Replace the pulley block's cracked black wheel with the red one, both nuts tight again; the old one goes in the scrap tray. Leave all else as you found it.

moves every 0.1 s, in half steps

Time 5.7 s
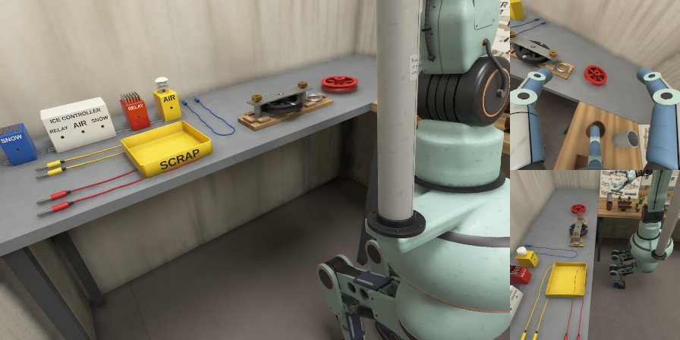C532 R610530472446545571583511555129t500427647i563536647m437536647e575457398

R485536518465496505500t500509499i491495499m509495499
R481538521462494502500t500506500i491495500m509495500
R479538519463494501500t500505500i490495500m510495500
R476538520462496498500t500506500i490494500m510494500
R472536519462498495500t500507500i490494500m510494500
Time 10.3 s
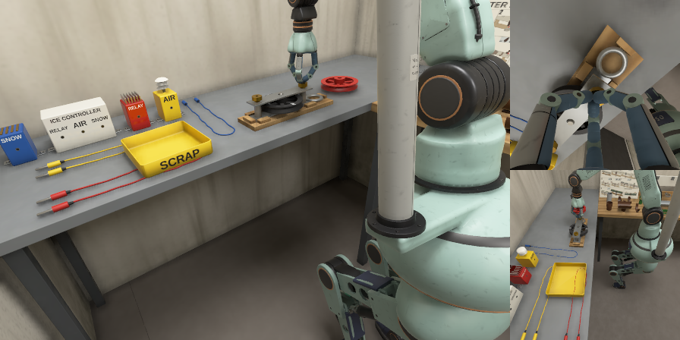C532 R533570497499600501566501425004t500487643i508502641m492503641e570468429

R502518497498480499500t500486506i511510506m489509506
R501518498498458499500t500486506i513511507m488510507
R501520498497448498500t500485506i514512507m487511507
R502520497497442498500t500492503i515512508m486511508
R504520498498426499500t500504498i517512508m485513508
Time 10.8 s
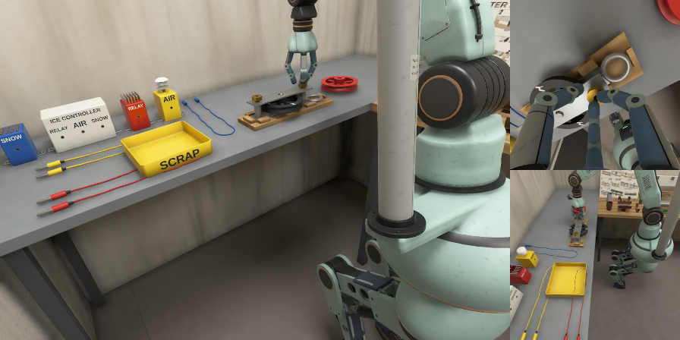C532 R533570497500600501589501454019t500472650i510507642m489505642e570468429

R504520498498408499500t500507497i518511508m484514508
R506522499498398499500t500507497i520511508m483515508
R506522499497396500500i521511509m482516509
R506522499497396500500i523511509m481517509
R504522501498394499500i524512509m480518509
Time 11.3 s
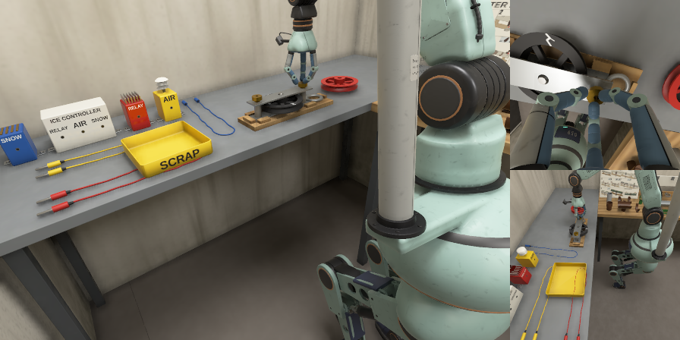C532 R533569497499600501594500533016t500480646i512508643m487505643e570468428

R506524502498396499500i524513508m479518508
R505526503498396499500i524514508m479518508
R505526503497396500500m479518507
R503524502497396500500i497499499m478519509
R502524501497396500500i485492495m477520508
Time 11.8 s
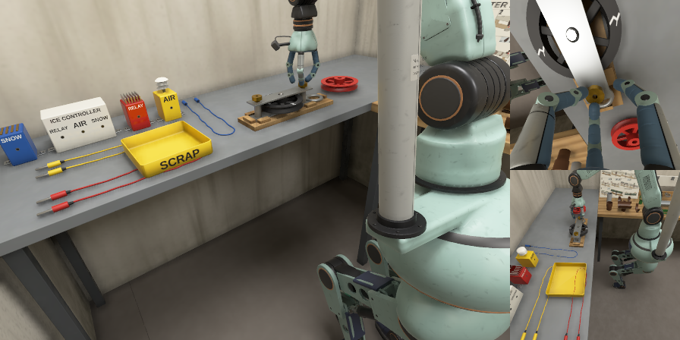C532 R534569497500600501516499599034t500480646i534519652m486507644e570468428

R502524501497396500500i484491495m476521509
R500524503497396500500m475522509
R500524503497396500500
R502524504497396500500
R500524503497396500500m475523509
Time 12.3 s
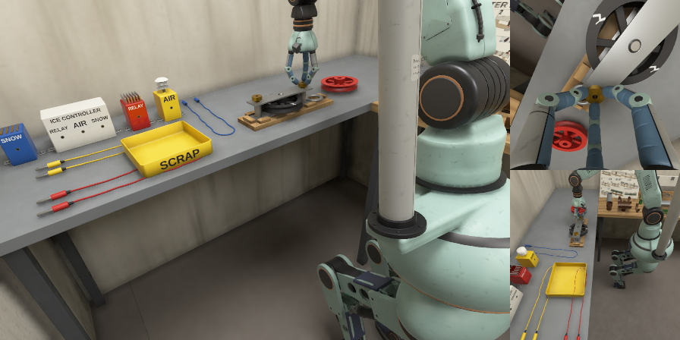C532 R534569496501600501428500569022t500480646i518511647m486507644e570468428

R499524504497396500500m474523509
R499524504497398500500
R498522503496396499500m473523509
R498522503496396499500
R496524502498396499500i499499499m472523508
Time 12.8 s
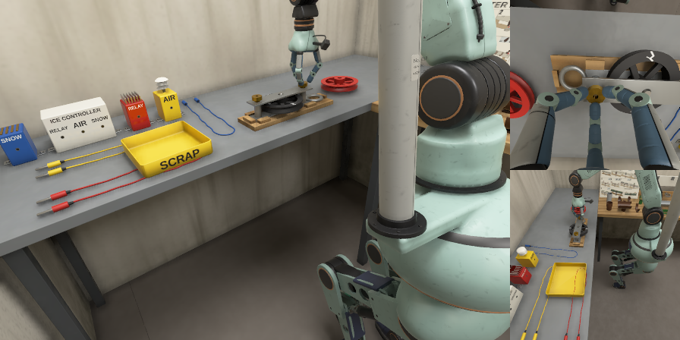C532 R534569497500600501402500479022t500480646i518511647m487508644e571468428

R497524500498396499500
R496522499497396498500i498499499m471523508
R496524499497396498500m471523508
R496524499497396498500
R496522499498396499500
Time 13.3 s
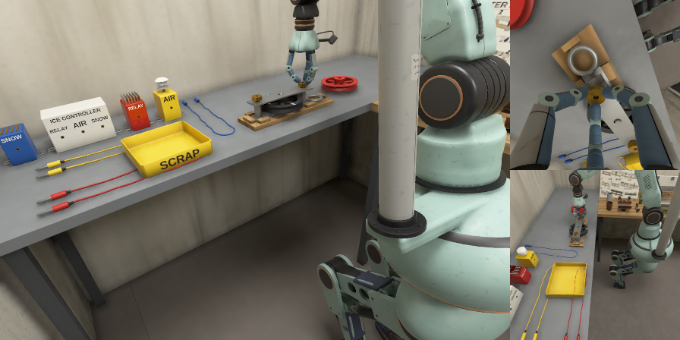C532 R534569497499600501453501412022t500480646i518510646m486509644e571468428

R495524497500396497500m471522508
R496524495500404497500t500493500i505502500m464525506
R496524495498440496500t500490500i510505499m459528504
Ri510505500m457529504
Ri506503500m456529503
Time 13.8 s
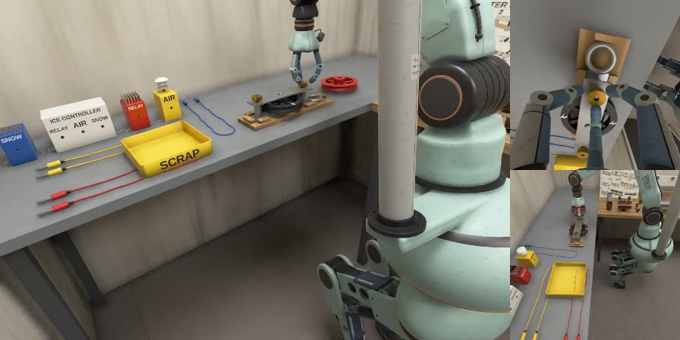C532 R534569498499600501526501403037t500471646i525514646m483513643e570468429

Ri502501500m456527503
R498506499m505494499
Rm525481499
Rm527481499
Rm516489498
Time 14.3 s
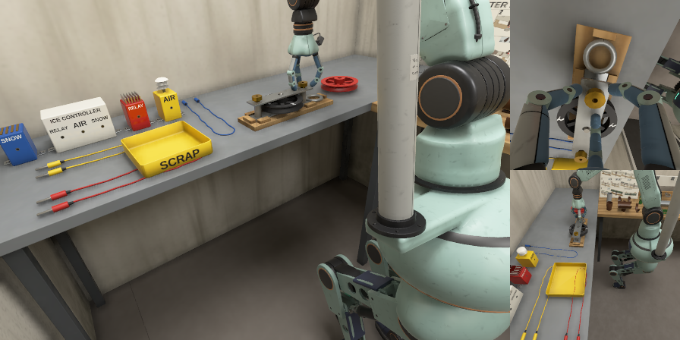C532 R534572497500600500526500404051t500470646i527515646m466520648e570469429

hold
R500500500500506500500i500500501
R500500500500544500500
R500500500500588500500
R500500500500608500500
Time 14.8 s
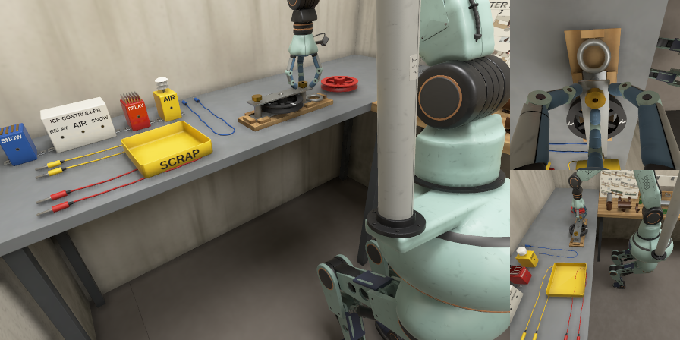C532 R534572497500600500493500400045t500470646i527515647m473516646e570468429

R500500500500610500500
R500500500500610500500
R500500500500608500500
R500502500500610500500
R500502500498610499500
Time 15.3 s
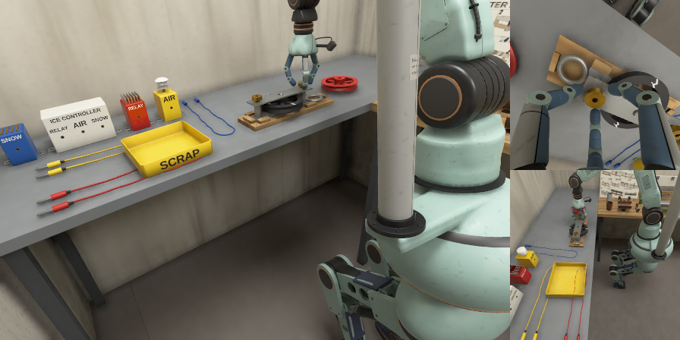C532 R534572497500600501410500456045t500470646i527515647m473516646e570468429

R500500500498610499500
R500500500501610498500
R500500500501608498500
R500500500500610500500
R500500500500610500500
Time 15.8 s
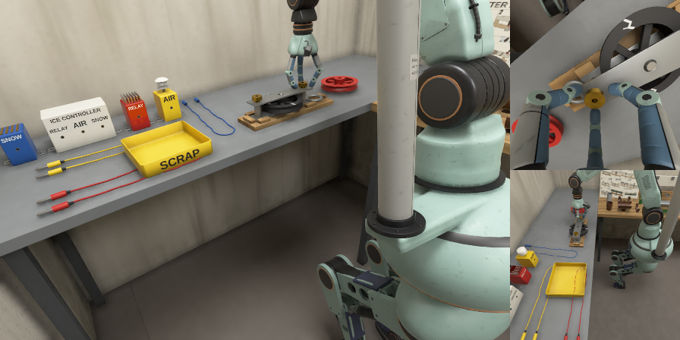C532 R534572497500600500417500555045t500470646i527515647m473516646e570468429

R500500500500610500500
R500500500500610500500
R500500500500610500500
R500500500500610500500
R500500500500610500500
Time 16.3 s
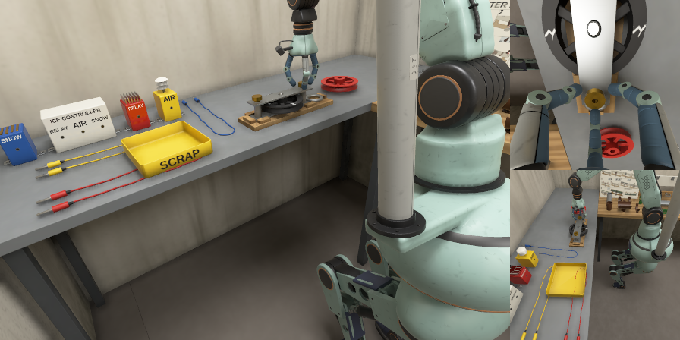C532 R534572497500600500505500600045t500470646i527515647m473516646e570468429

R500500500500610500500
R500500500500610500500
R500500500500610500500
R500500500500610500500
R500500500500610500500
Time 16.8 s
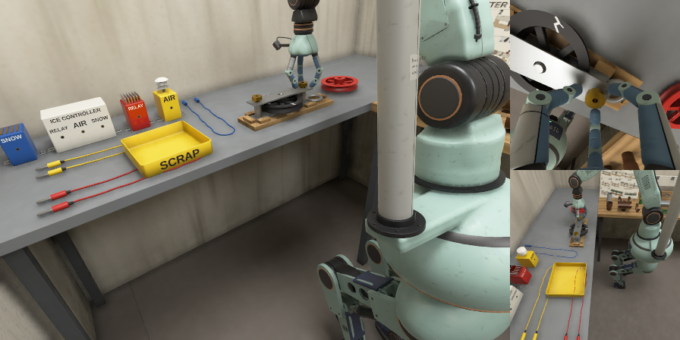C532 R534572497500600500589500546045t500470646i527515647m473516646e570468429

R500500500501610498500
R500500500501608498500
R500500500500610500500t500504500i495497500m505497500
R500502500500610500500m508495500
R500502500500604500500t500504500i495497499m504497500
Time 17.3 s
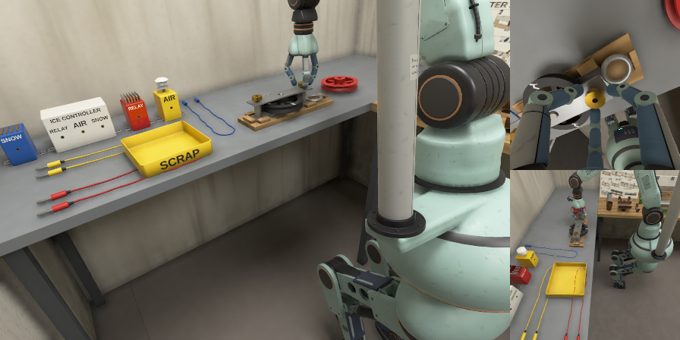C532 R534572497500600500584500446038t500473646i524514647m477514647e570468429

R498500499500564500500t500504500i495497499m504497500
Rt500504500i496498500m503498500
Rt500504500
R500500500500492500500t500507497i489494495m511494495
R500500500500454500500t500515493i479488488m521488488
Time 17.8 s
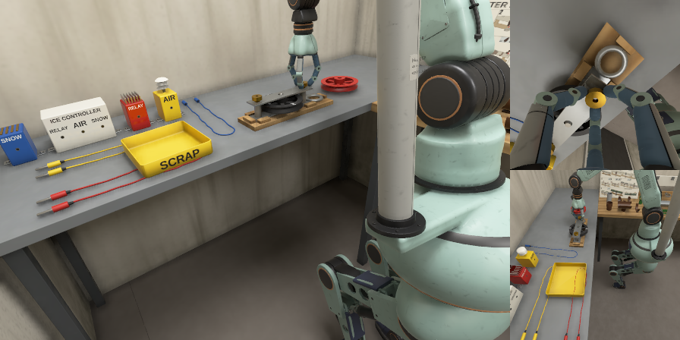C532 R534572497500600500567501426028t500478646i520511647m481511647e570468429

R500500500500412500500i479488488m521488488
R500500500500394500500t500513494i481488489m519490489
R500498500500390500500t500515493i479486487m522490487
R500498500500388500500t500517491i476485484m525489484
R500498500500390500500t500520490i473483482m528488482
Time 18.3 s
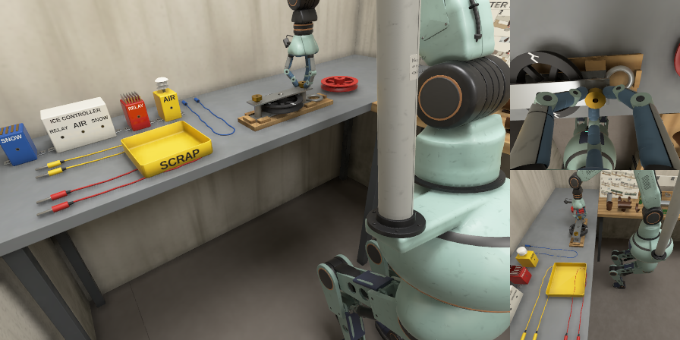C532 R534572496500600500599500511026t500479645i519511646m482508646e570468429

R499498502499390502500t500520489i473483481m529488481
R499498502499390502500i472482480m530487480
R499498502500390500500t500520489m530488480
R499498502500390500500m531488480
R499498502500390500500i471482479m531487479
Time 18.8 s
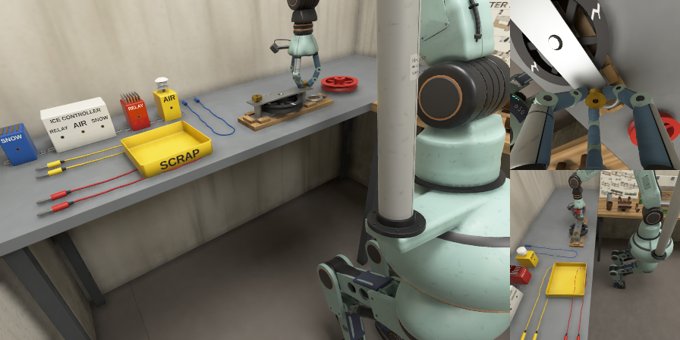C532 R534572496500600500550500587025t500480645i519511645m482508645e570469429

R499498502500390503500
R499498502499390502500
R497498500500388500500t500521488m532488479
R497498500500390500500
R497498500500390500500
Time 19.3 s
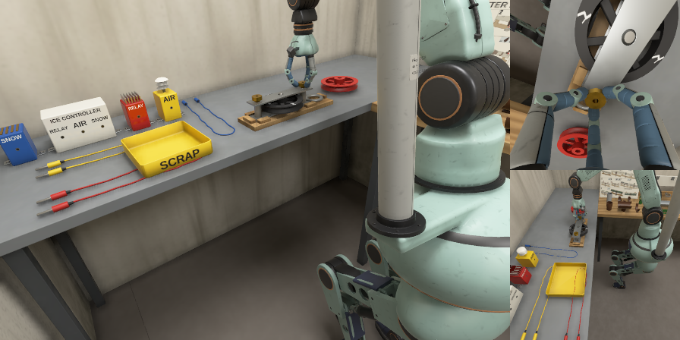C532 R534572497501600500441500581025t500480645i519510645m482508645e570469429

R497498500500390500500
R498498499499390502500i470482479m533488478
R498498499499390502500t500522488i469482478
R498498499500390500500
R497498498500388500500
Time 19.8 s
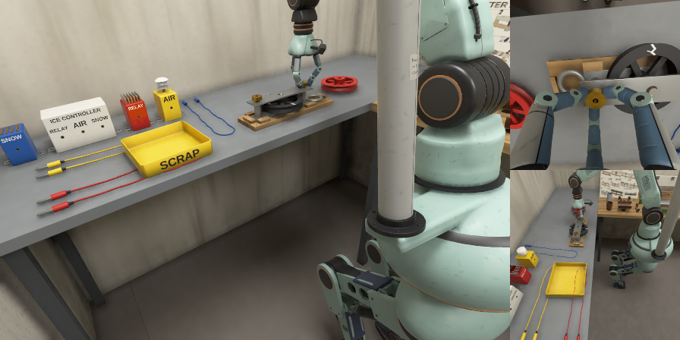C532 R534572497501600500401501490025t500480645i519510645m482509645e570469429

R498498499499390502500
R500498497499392502500
R500498497502392501500
R500498497502388501500
R500498497500390500500
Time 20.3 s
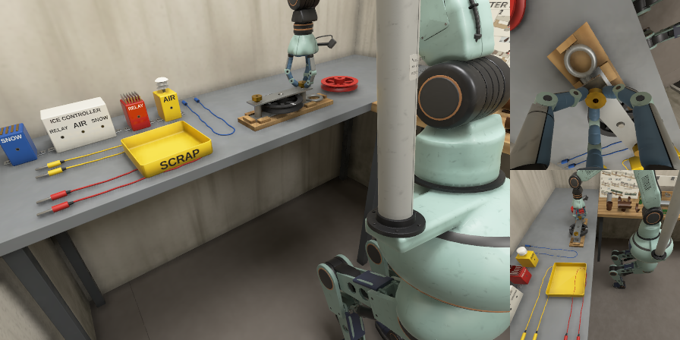C532 R534572497500600501459500409025t500480645i519510645m482509645e570468429

R500498497500390500500i469483478m533489478
R501498498500396500500t500517492i475486485m526491485
R501498498500436500500t500506497i491495496m510497496
R501498498500478500500t500499500i501500500m499500500
R501498498500496500500t500497500i502501500m497501500
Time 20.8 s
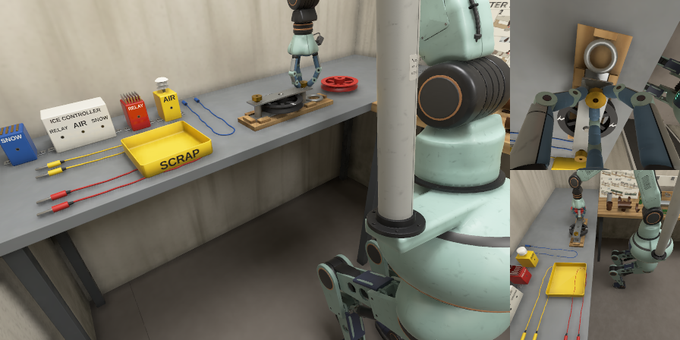C532 R534572497500600500527500404028t500479645i520511646m481509646e570468429

Rt500496500i504502500m496502500
Rt500493500i505503500m493505500
Rt500493501
Rt500496501i503502500m496504500
Rm499502501
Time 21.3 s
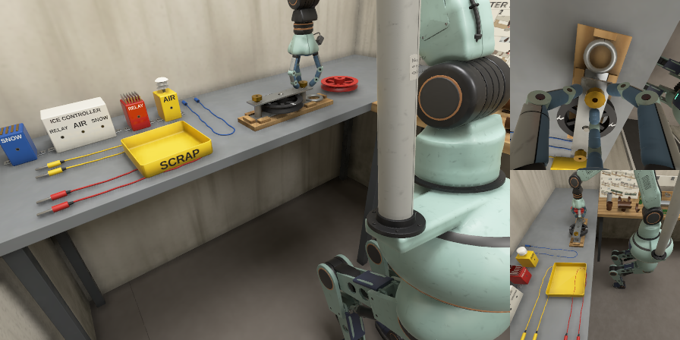C532 R534572496500600500527500404044t500470646i526514646m474515646e570468429

hold
hold
R500500500500546500500
R500500500500592500500
R500500500500608500500
R500500500498610499500
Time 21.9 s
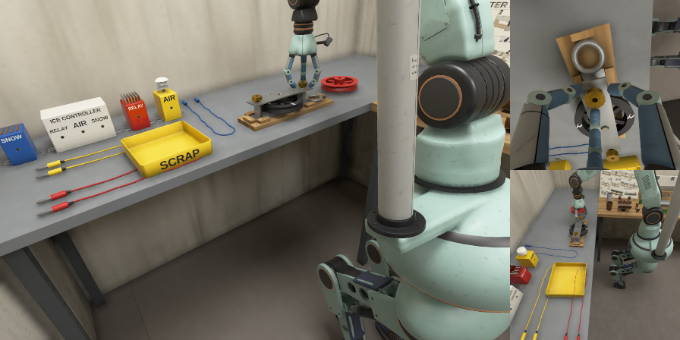C532 R534572497500600501473500404044t500470646i526515646m474515647e570468429

R500500500498610499500
R500500500500610500500
R500500500500610500500
R500500500500612500500
R500502500500612500500
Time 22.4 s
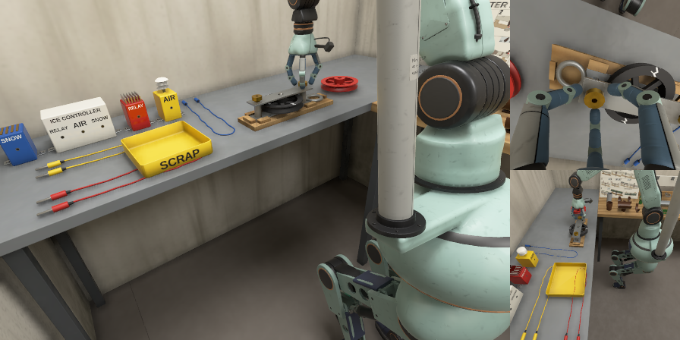C532 R534572496500600500406500465044t500470646i526515646m474515647e570468429

R500500500500610500500
R500500500498610499500
R500500500498610499500
R500500500500610500500
R500500500500610500500
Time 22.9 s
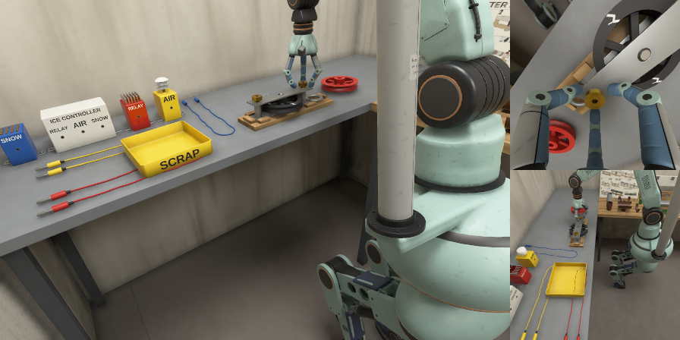C532 R534572496500600500430500571044t500470646i526515646m474515647e570468429

R500500500500610500500
R500500500500610500500
R500500500500608500500
R500500500500608500500
R500500500500610500500
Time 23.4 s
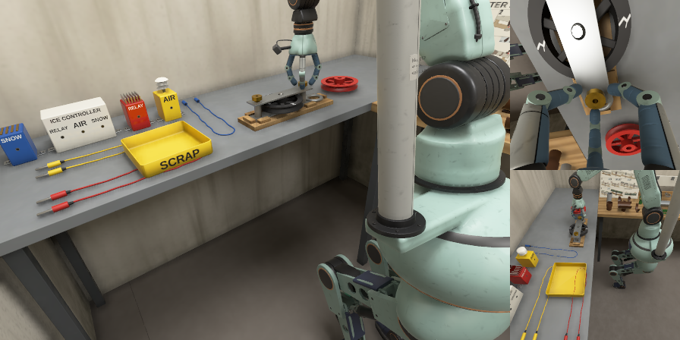C532 R534572496500600500516500599044t500470646i526515646m474515647e570468429

R500500500498610499500
R500500500498608499500
R500500500501608498500
R500500500501610498500
R500500500500610500500
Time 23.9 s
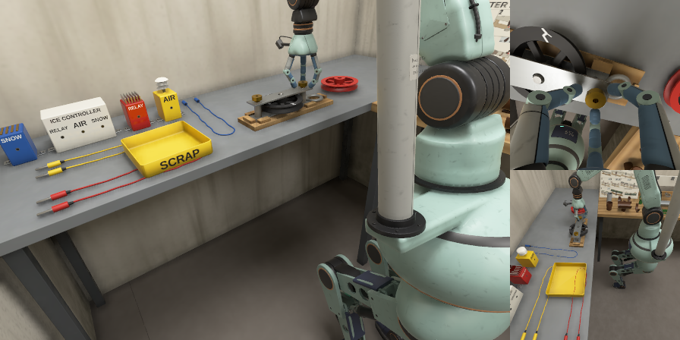C532 R534572496500600500597500526044t500470646i526515646m474515647e570468429

R502500501500610500500
R500500500500610500500t500505501i496498501m505497500
R500500500500608500500t500509501i492496501
R500500500501602498500t500505500i496498500m505497499
R500500500501564498500t500504500i495497500m505497500
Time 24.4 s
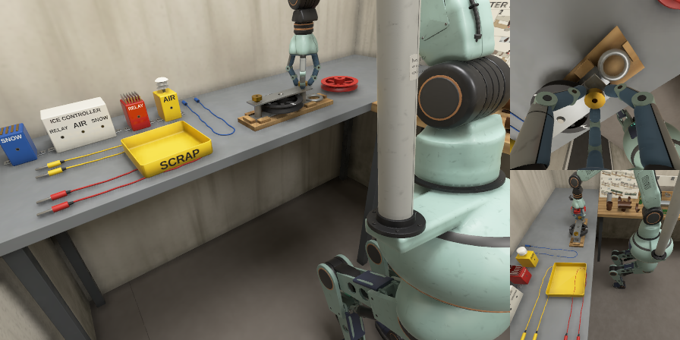C532 R534572497500600500573500431033t500477647i521512647m478513647e570468429

Rt500508497i490495496m510494496
Rt500518492i479488489m520488489
R500500500500492500500t500521489i475486484m524486485
R500498500500454500500t500517492i480488488m520489489
R500498500500412500500t500515493i482489490m518490490
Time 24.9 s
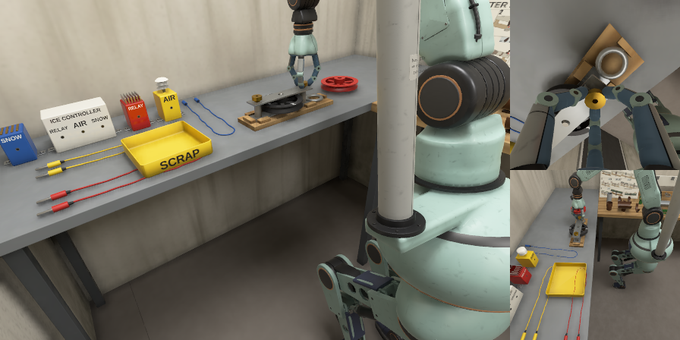C532 R534572497500600500575500434025t500479646i518511646m482510646e570468429

R500498500499392502500i483489490
R500498500499392502500i481488489m519490489
R500498500500390500500t500516492
R500498500500390500500
R500498500500388500500
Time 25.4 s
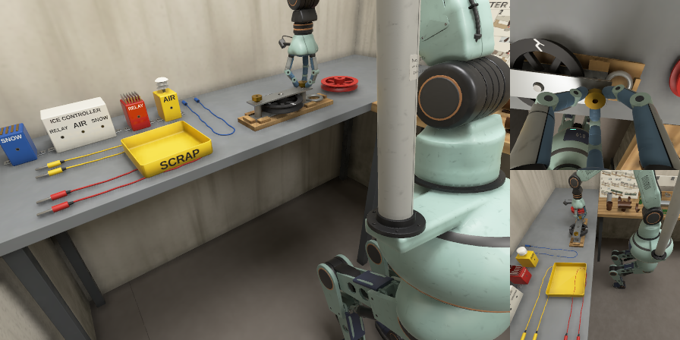C532 R534572497500600500595500531026t500479646i518511646m482511646e570468429

R500498500500390500500
R500498500499390502500
R500498500499390502500
R500498500502390501500
R500498500502388501500
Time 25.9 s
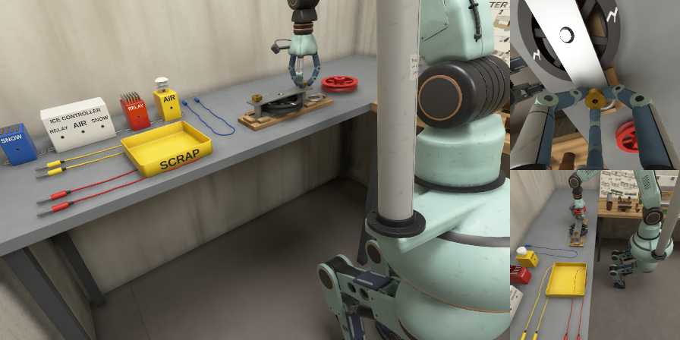C532 R534572497500600500532500595025t500479646i518510646m482511646e570468429

R500498500500390500500
R500498500498392499500
R500498500500390500500
R500498500500390500500
R498498499500390500500
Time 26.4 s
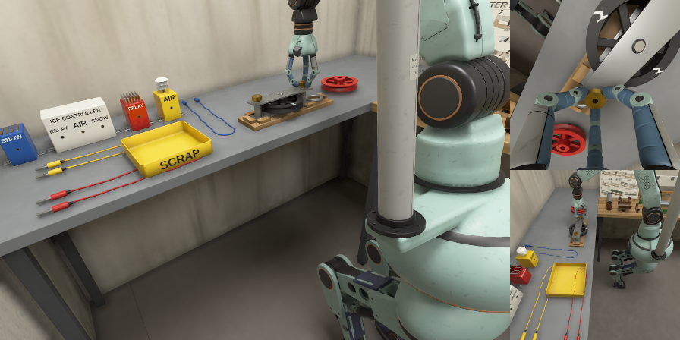C532 R534572497500600500426500567025t500480646i518510646m482511645e570468429

R498498499500390500500
R500498500500390500500
R500498500500390500500
R498498499500390500500
R498498499500390500500
